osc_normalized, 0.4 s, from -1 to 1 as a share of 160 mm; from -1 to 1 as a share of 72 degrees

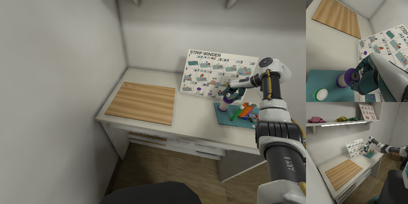R 532 -533 115, 0 0 -100, 73 68 0, 17, tips 15 24 124, 15 69 126, 6 43 74, -10 40 66, -22 39 59. Base. Head -8 43. Camera 101 -18 598, 68 -10 -72, -14 -99 0

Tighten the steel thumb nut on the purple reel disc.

[0.005, 0.001, -0.004, 0.003, -0.001, 0.091, 0.65, 0.000, 0.000, 0.000, 0.000, 0.000, 0.000, 0.000, 0.000, 0.000, 0.000, 0.000, 0.000, 0.000, 0.000, 0.000, 0.000, 0.000, 0.000, 0.000, 0.000]
